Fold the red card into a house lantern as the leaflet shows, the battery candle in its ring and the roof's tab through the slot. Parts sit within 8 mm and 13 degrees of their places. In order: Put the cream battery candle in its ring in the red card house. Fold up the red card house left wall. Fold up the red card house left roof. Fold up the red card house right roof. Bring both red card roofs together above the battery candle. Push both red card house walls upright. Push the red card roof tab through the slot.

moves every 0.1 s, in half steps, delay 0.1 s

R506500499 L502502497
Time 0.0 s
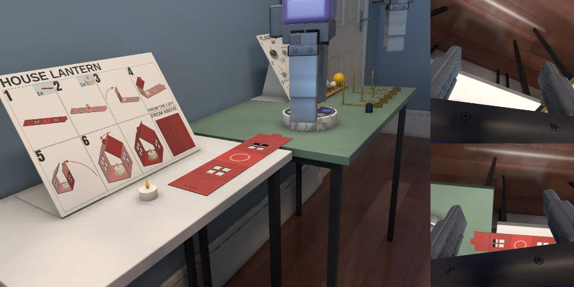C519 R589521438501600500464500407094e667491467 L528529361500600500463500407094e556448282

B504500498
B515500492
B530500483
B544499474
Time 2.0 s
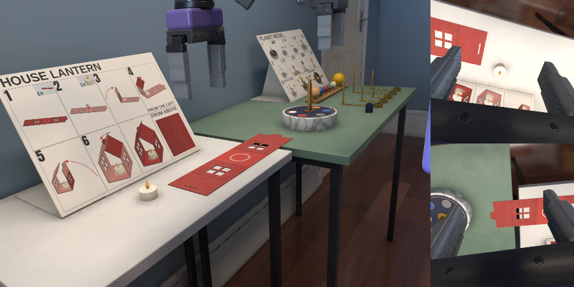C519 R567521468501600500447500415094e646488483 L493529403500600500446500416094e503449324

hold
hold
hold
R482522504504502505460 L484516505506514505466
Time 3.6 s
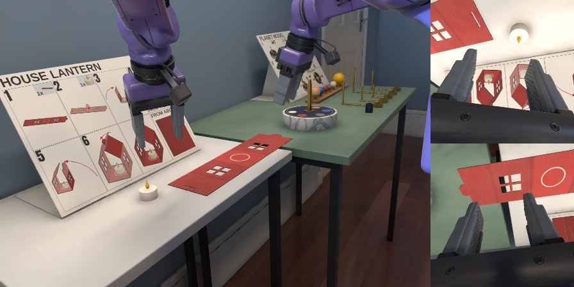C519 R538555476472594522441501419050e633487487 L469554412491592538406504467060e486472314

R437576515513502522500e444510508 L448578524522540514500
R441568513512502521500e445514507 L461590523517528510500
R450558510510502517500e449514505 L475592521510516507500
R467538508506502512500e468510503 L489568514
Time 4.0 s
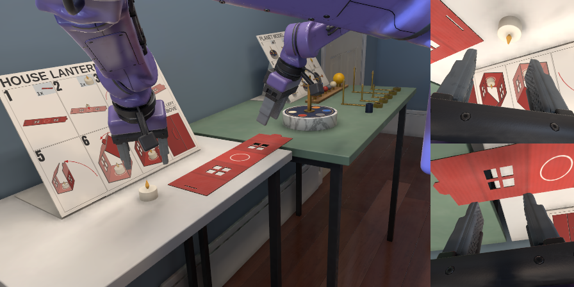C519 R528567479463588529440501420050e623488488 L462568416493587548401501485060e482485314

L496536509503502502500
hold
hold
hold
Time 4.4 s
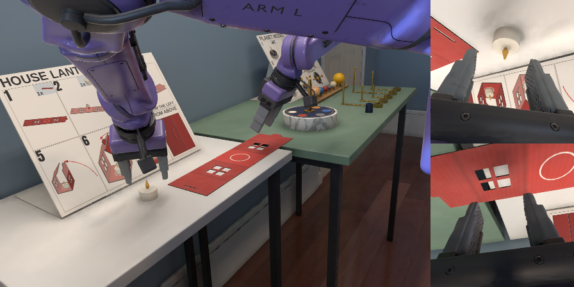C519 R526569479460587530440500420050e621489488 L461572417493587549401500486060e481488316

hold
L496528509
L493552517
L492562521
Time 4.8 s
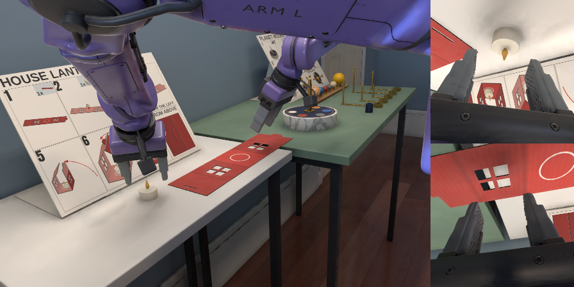C519 R526569479460587530440500420050e621489488 L461576418493587550401500486060e481490318

L493550517
L496530509
hold
hold
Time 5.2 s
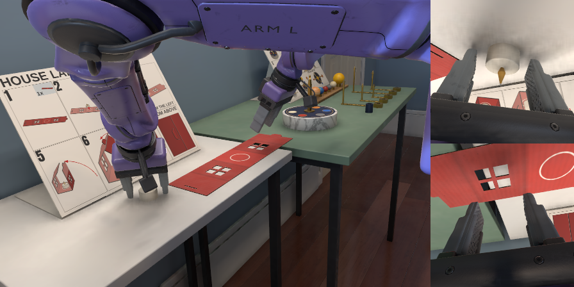C519 R526569479460587530440500420050e621489488 L460582420493587550401500486060e481493322

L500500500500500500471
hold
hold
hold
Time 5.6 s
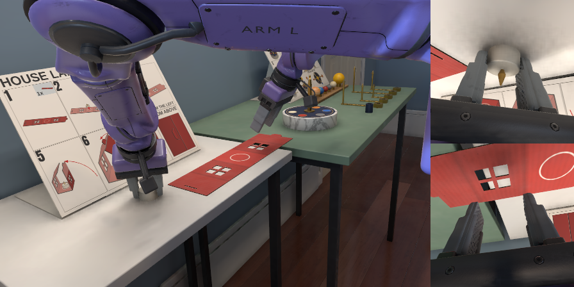C519 R526569479460587530440500420050e621489488 L460582420493587550401500486036e481493322

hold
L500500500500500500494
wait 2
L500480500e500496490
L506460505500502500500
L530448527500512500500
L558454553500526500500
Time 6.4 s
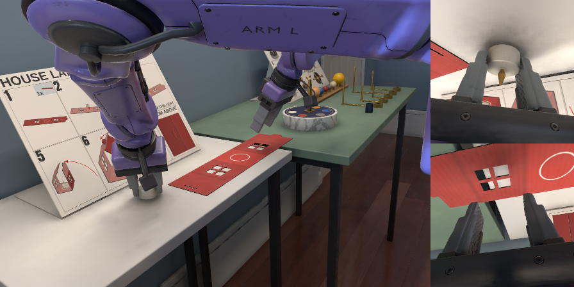C519 R526569479460587530440500420050e621489488 L460579421493587550401500487036e481492321

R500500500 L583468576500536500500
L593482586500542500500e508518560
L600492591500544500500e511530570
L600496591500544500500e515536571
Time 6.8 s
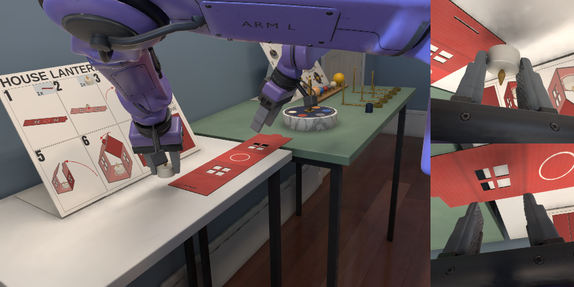C519 R526569479460587530440500420050e621489488 L473573432503587550400500507037e483493330

L601498592501544498500
L601498592503544500500
L601498592502544501500
L601498592502544501500
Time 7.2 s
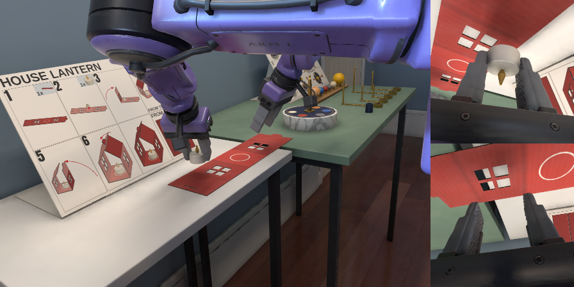C519 R526569479460587530440500420050e621489488 L490573447516587547405500532036e487499344

L600500591500544500500
L596504588500542500500e566548593
L578520570500532500500
L554536548502522501500
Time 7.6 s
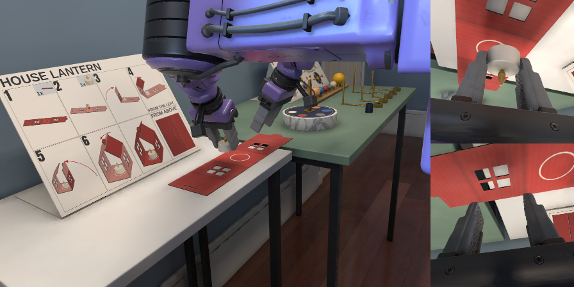C519 R526569479460587530440500420050e621489488 L507573462527587541416500555036e497506360

L526534522
hold
L502506501
hold
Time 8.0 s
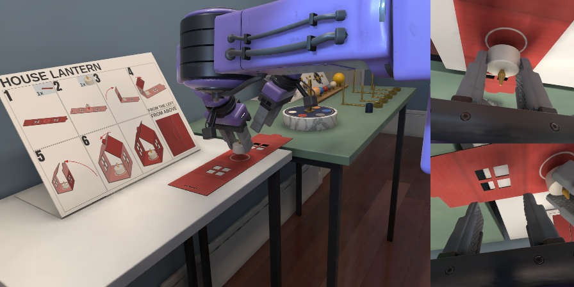C519 R526569479460587530440500420050e621489488 L512578466530587540420499560036e501510363

L500500500
hold
hold
hold
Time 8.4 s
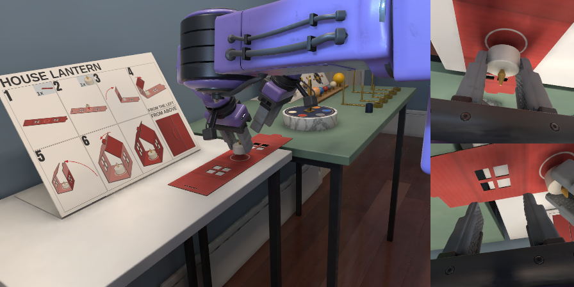C519 R526569479460587530440500420050e621489488 L512578466530587540420499560036e501510363

L497498500
hold
hold
hold
L500510497
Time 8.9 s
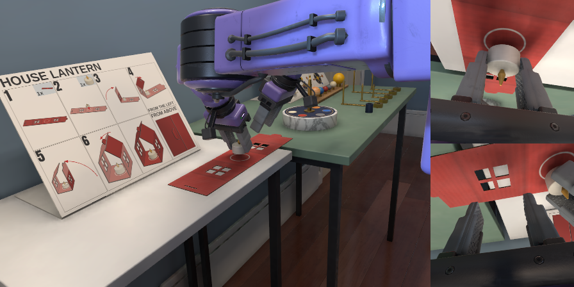C519 R526569479460587530440500420050e621489488 L512578467530587540420499560036e501510363

L498518496
L498522496
L497518498
L498512499
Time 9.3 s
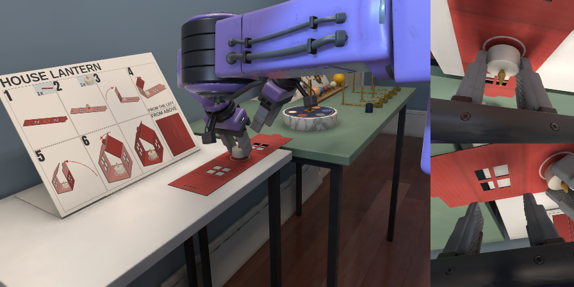C519 R526569479460587530440500420050e621489488 L511581466530587540420499560036e501511363

L500506500500500500514
hold
hold
hold
hold
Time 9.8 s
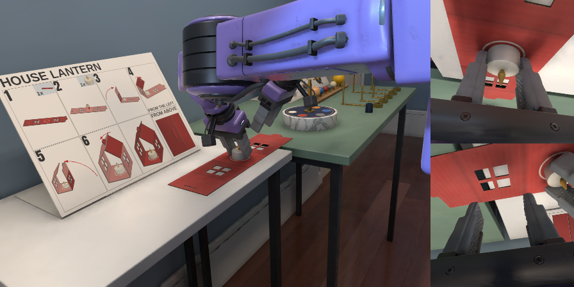C519 R526569479460587530440500420050e621489488 L511582466530587540420500560036e502512363

hold
hold
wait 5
L490488483
L476478465501500498467
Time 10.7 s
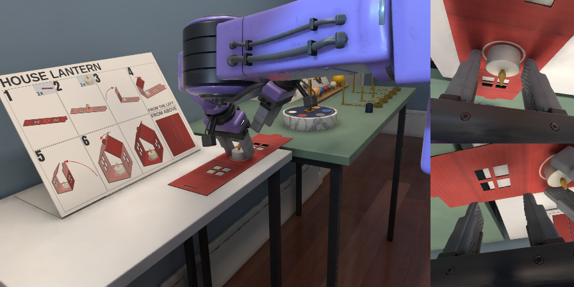C519 R526569479460587530440500420050e621489488 L511582466530587540420500560050e501512363

L453472438508500493500
L441474422517500487500
L438486415524500481500e430526379
L442498420529502477500e446548381
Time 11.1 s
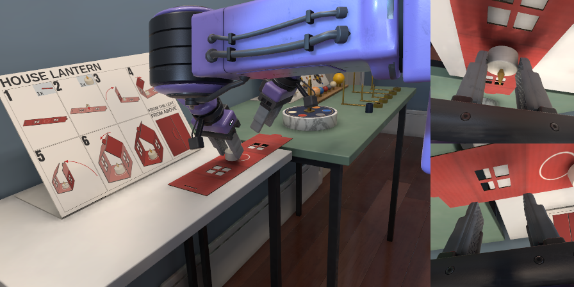C519 R526569479460587530440500420050e621489488 L503577455534582546420499560036e490510349

L456516438527502480500e468560405
L469526457521502485500
L484530478512500491500
L493526490
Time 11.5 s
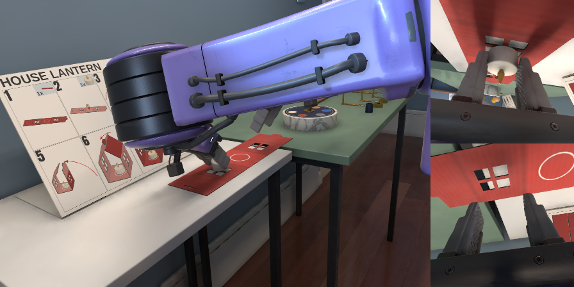C519 R526569479460587530440500420050e621489488 L497580447543571557420500560036e486519336

hold
L496524495
hold
hold
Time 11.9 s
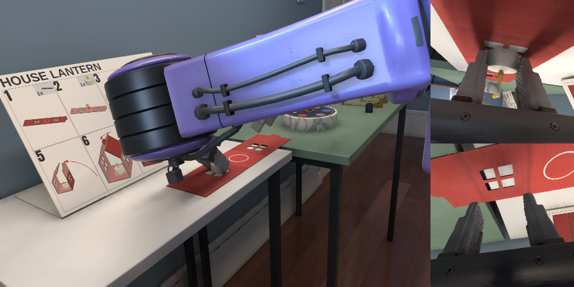C519 R526569479460587530440500420050e621489488 L497581447543570557420500560036e486520336

hold
L498506499499500502500
L502494501500500500500
L511480513
L522466531
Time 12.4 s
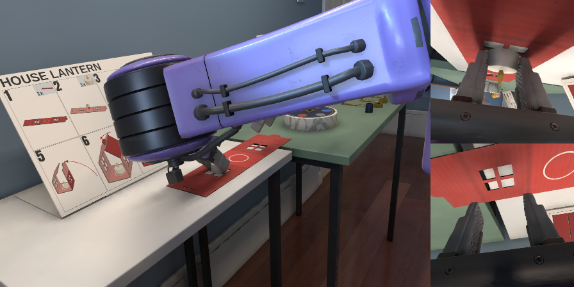C519 R526569479460587530440500420050e621489488 L497581447543570557420500560036e486519335

L545468560
L560480584e531496575
L562502585
L549516571
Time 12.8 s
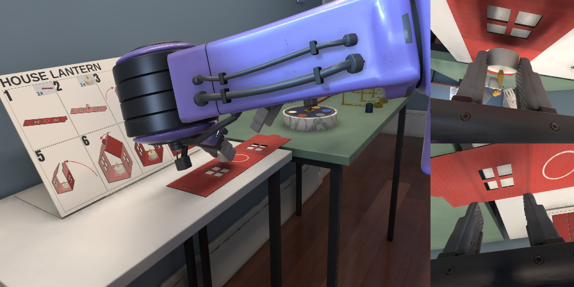C519 R526569479460587530440500420050e621489488 L504576456544570557421500561036e490518346

L531518543
hold
hold
hold
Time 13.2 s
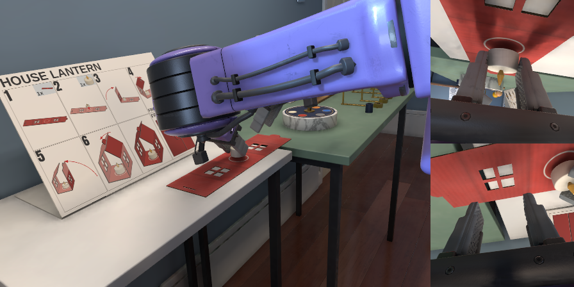C519 R526569479460587530440500420050e621489488 L509579463543570557420500560036e494519351

hold
L500506500
L500510500
L500514500
L500512500
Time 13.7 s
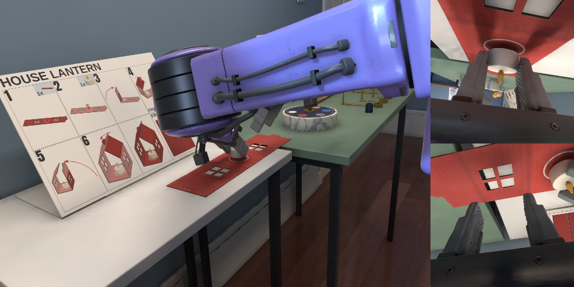C519 R526569479460587530440500420050e621489488 L510580464543570557420500560036e494520351

hold
L500504500500500500516
hold
hold
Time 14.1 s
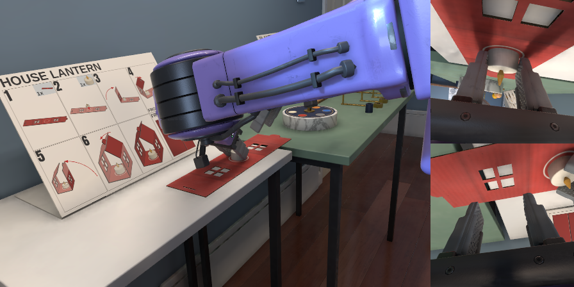C519 R526569479460587530440500420050e621489488 L509581464543570557420500560052e494520352

hold
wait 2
L492494487
L482488474
L468484456
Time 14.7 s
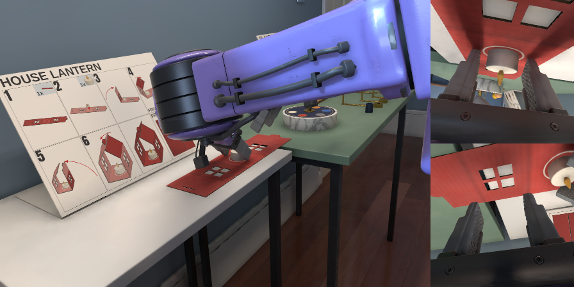C519 R526569479460587530440500420050e621489488 L508580462543570557420500560052e493520350

L460482443
L451484432
L449488428499500502465e468492432
L453500436e478504439
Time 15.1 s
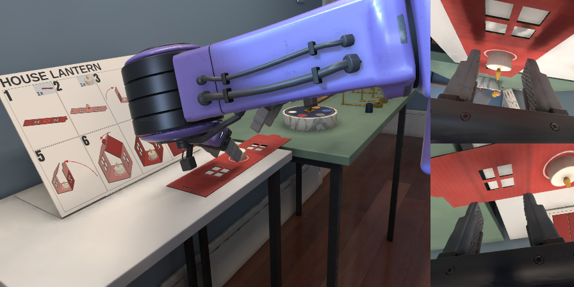C519 R526569479460587530440500420050e621489488 L502578454543570557420500560052e489518343

L464512448497500500500e486508458
L479522467
L489526484
L496524495
